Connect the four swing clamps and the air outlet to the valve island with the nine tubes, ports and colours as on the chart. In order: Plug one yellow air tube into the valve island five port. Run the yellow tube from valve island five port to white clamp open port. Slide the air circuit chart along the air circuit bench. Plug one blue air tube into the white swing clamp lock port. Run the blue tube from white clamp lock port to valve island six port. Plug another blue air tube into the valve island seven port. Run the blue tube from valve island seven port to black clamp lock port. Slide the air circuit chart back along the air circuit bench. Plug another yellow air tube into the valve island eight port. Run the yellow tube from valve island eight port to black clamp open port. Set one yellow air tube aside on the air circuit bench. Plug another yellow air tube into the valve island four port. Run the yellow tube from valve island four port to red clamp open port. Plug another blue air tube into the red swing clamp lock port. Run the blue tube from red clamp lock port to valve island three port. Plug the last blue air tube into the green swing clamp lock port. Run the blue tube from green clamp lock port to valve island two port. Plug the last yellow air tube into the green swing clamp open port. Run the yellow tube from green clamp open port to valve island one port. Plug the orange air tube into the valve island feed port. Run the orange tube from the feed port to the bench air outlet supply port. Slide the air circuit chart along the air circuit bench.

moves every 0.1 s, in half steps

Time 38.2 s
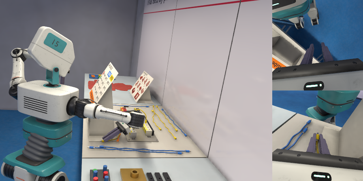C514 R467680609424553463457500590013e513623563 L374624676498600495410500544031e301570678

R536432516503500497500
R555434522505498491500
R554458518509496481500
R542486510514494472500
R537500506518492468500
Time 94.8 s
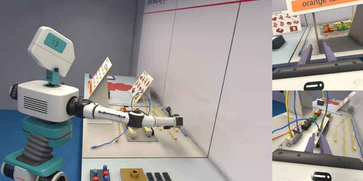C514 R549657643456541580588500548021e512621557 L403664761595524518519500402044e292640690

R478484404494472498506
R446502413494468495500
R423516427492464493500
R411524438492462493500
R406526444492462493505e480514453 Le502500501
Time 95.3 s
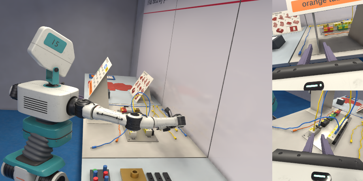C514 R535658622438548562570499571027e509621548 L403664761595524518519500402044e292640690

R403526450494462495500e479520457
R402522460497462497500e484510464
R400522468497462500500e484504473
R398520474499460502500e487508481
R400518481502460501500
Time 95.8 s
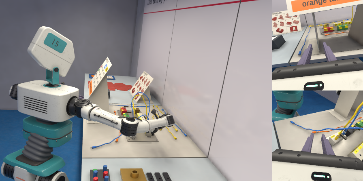C514 R508664611422552535542500591032e504624538 L403664761595524518519500402044e292640690

R400518484502462504500
R401518485500462503500
R404516485500462503500
R411516483500462503500
R418516478500462503500
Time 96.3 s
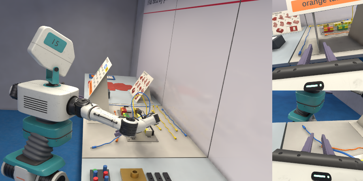C514 R483668607414550506507500600032e504624538 L403664761595524518519500402044e292640690

R428514476500462503500
R436514473500462500500
R446512471501464498500
R453512469501464498500
R461512466501464498500
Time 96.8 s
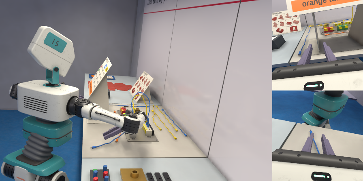C514 R466672599417551476473500596032e507622543 L403664761595524518519500402044e292639690

R464510465501462498500
R467510465500464497500
R468512467500466497500
R473510473501470498500
R482506481501478498500
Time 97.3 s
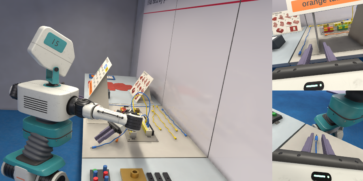C514 R457675590430553451443500582032e510621551 L403664761595524518519500402044e292639690

R489502491500488500500
hold
R500500500
hold
R500504500
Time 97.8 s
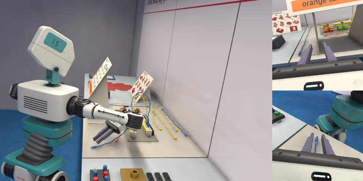C514 R456675589433553448438500579032e510621552 L403664761595524518519500402044e292639690

R495520496500504500500
R492534493500508500500
R494536495
R497532497
R498522499
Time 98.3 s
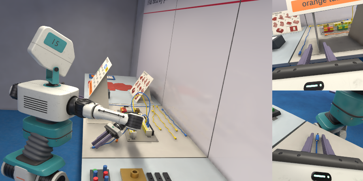C514 R454684588431552450441500581032e510622552 L403664761595524518519500402044e292640690

R500512500501502498500
hold
hold
hold
R502502501500500500468
hold
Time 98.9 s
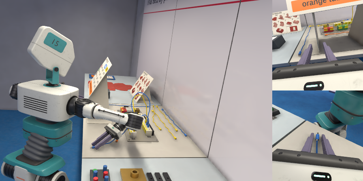C514 R454684588431552450442500581032e510622552 L403664761595524518519500402044e292640690

hold
R502502501501500498500
hold
hold
hold
hold
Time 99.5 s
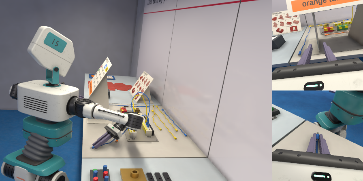C514 R455684588431552450442500581013e510622552 L403664761595524518519500402044e292640690

R502476504503500497500
R505450512505500494500
R513436533509502487500
R523436555513504479500
R529450570518504473500
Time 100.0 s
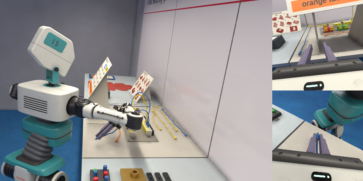C514 R459671597438566457443500582013e510621551 L403664761595524518519500402044e292640690

R526468579519504472500
R524482585519504472500
R523490589521504470500
R524492591521504470500
R524492588521504470500e506470553
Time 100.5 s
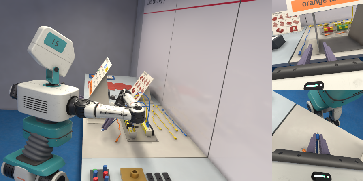C514 R465666621458587473446500584013e514616565 L403664761595524518519500402044e292639690

R528492586521506470500
R534490586521506467500
R535490584519504469500
R538488584519504469500
R545488582519504469500
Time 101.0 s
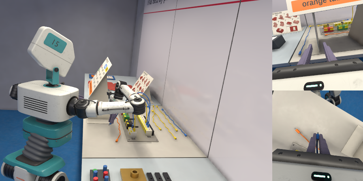C514 R475664644485598491450501587013e514609580 L403664761595524518519500402044e292640690

R549488580521504467500e493474542
R552486580521504467500e492474536
R555486580521504467500e491478537
R559486578518504468500e491482537
R560484577518502468500e488482538
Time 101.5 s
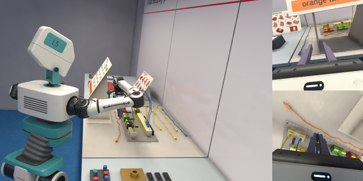C514 R490660665515599507453500588013e512602591 L403664761595524518519500402044e292640690

R560484577518502468500
R559484576519504466500
R553488570518504468500
R547496562516502469500
R533516545514502475500
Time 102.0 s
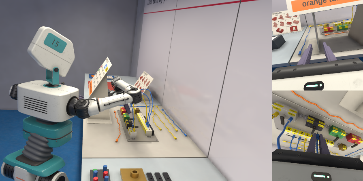C514 R504657684543588521456500590013e509600602 L403664761595524518519500402044e292640690

R517536526509502484500
R508548509
R502546501501500498500
R500528497
hold
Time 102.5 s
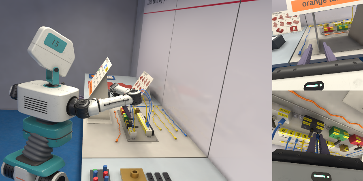C514 R506666686547585523457500590013e509603604 L403664761595524518519500402044e292640690

hold
hold
R500502500
hold
R500502500
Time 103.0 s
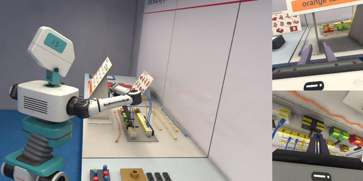C514 R506667686547585523457500590013e509604604 L403664761595524518519500402044e292640690

R500506500
R500508500
R500510500
R500510500
R500512500
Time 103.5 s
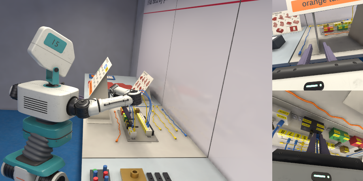C514 R506669686547585523457500590013e509604604 L403664761595524518519500402044e292640690

R500508500
hold
R500506500500500500500
hold
hold
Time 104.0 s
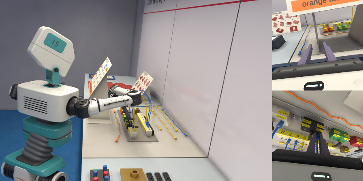C514 R506669686548585523457500590013e509605604 L403664761595524518519500402044e292640690

R500516500
R500526500e499502504
R502532501
R502536501
R502534501
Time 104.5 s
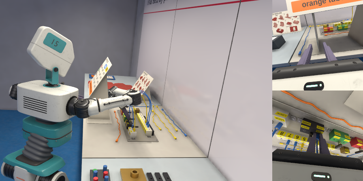C514 R506672686549584524457499590013e509605605 L403664760595524518519500402044e292640690

hold
R501524498
R501518498
R500516500
hold
hold
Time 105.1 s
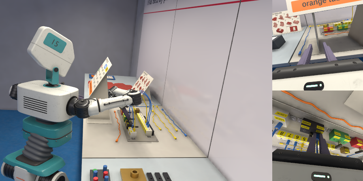C514 R506672686549584524457499590013e509605605 L403664760595524518519500402044e292640690

hold
R500508500
R500500500
R500498500
R500498500499500502510
R500498500500500500508
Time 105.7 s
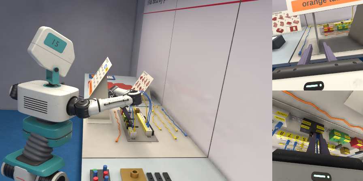C514 R506671686547585523457500590013e509605605 L403664761595524518519500402044e292640690

hold
hold
R500496494 L497496497500500503500
R487480491 L485478484498502509500
R472460483 L472456465497504516500
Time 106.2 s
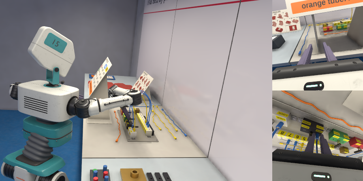C514 R504669686547585523457500590020e509604605 L401661759594528517518500402044e290637690

R463442478 L467440444497506524500
R460434478 L469436430495508530495
R459424480499498502500 L479440418494508534500
R456414477 L490448409494508537488
R459410474499492502500e489456488 L499454404494508537500
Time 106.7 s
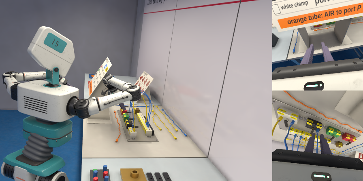C514 R492648679547585524455500589021e507596604 L395645737583555510512501401032e280617686

R466418472499484502511 L508458403494508537500
R483452471500474500500 L512460401495508536500e524434506
R491488471500470500500 L512458401497508537500e534428506
R465518467497484503500 L511454403497508537500
R427536462493500508500 L509452404497508537500
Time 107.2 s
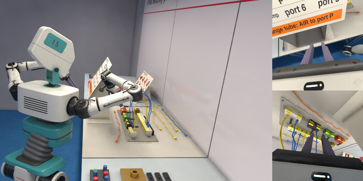C514 R484642671540586531440499580032e508593595 L398633711559580504505501400032e286598686

R405542462491510511500 L507452407497508537500
R405540462491516513500 L507450407498508536500
R410530460491514513500e469476550 L505450409498508536500
R412514460492510512500 L503450415499508534500
R424500465495506509500 L499450422499508531500e568432477
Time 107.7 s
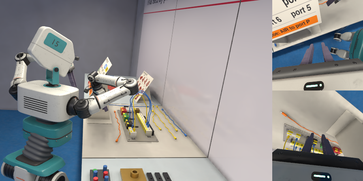C514 R459649660534592521448500586032e502588607 L398620687530595500498501400032e304579685

R443492471495502506500 L497454428501506530500
R469494484 L497460436500506527500
L497468449500504521500
R499500502 L498482472498502511500
hold
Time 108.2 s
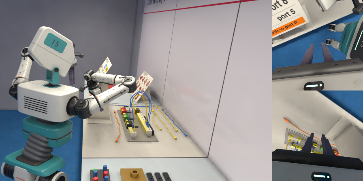C514 R453648657532593519449500586032e499585611 L398611674512599499495500400032e318567679

L500500500
R500500500 L500500500500500500500
hold
B500500497
B500500492
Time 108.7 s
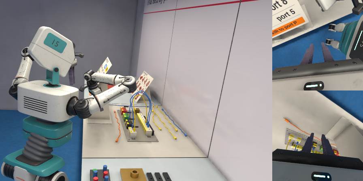C514 R453648657532593519449500586032e499585611 L398611674512599499494500400032e318567679

B500500487
B500500481
B500500476
R501500498 B500500471
B500500465
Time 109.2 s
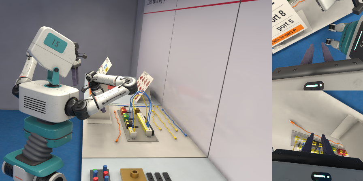C514 R459648650534593516457500590032e500585601 L405611671512599498485500401032e325567684

B500500460
B500500455
B500500451
L503500499 B500500447
B500500442
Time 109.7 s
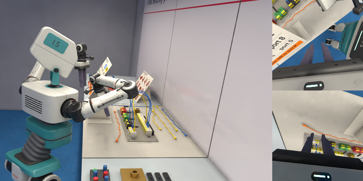C514 R469648634536593509474500597032e500585579 L420611665511599496467500406032e343567691

B500500438
B500500434
B500500431
R501500498 B500500428
L500500500500502500500 B500500425
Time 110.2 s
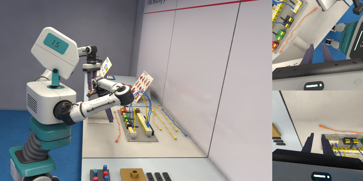C514 R478648608538593500500500600032e494585548 L438611651510599493444500417032e370567696

B500500423
B500500421
B500500419
B500500417
B500500415
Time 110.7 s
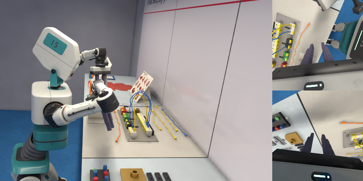C514 R479648576536593488531500595032e476585515 L454611629507599491421500439032e403567693

B500500414
B500500414
B500500415
B500500415
B500500415
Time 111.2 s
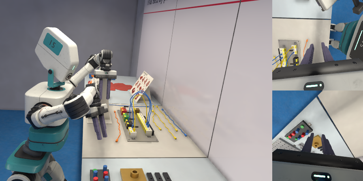C514 R469648544530593478560500580032e447585487 L463611602504599489405500468032e435567679

B500500416
B500500418
B500500420
B500500421
B500500424
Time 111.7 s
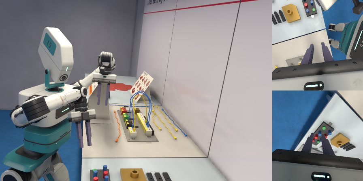C514 R451648518522593469581500558032e412585470 L463611575500599488400500498032e460567657

B500500427
B500500429
B500500432
B500500436
B500500441
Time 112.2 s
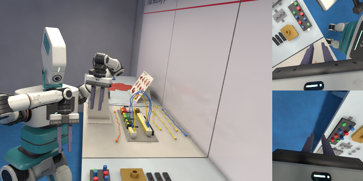C514 R430648502513593465593500536032e379585465 L456611554497599489403500524032e475567633

B500500445
B500500449
R502500501 B500500453
B500500457
B500500462
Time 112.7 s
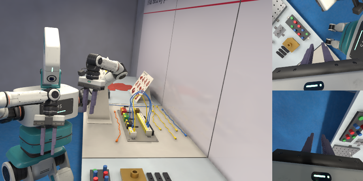C514 R414648493507593463598500518032e356585467 L449611540495599490409500541032e481567614

B500500468
B500500474
L501500503 B500500479
B500500484
R502500501 L501500502500498500500 B500500489
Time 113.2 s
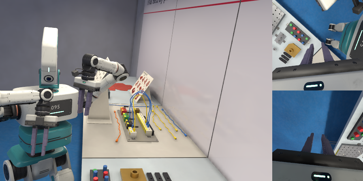C514 R405648491503593463600500510032e344585469 L444611534494599490412500548032e483567604

L500500500
B497500499
B491500500
B482500500
B473500500
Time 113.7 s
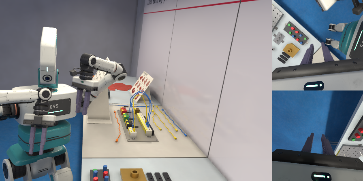C514 R402648494503593463600500509032e341585473 L441611537494599490412500548032e481567606

B464500500
B457500500
B451500500
B445500500
B440500500
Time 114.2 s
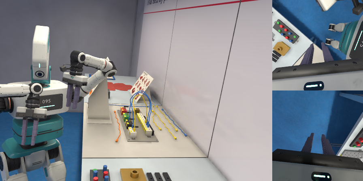C514 R384648514503593463600500509032e325585490 L423611557494599490412500548032e464567624

B436500500
B433500500
B431500500
B431500500
B431500500
